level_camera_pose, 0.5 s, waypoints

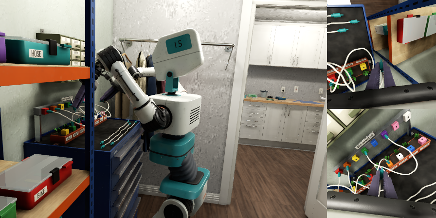R -361 222 1387, -71 70 6, 57 52 63, 12. L -424 214 1099, -34 85 -40, -9 -45 -89, 11. Base. Camera 427, 1 18 98, 100 -6 0
R410555597429570506557552563012 L394553525466585460491455411011 B500500500

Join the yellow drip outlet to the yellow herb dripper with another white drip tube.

R390555582421555471523569568000 L379561527452578460536477410000
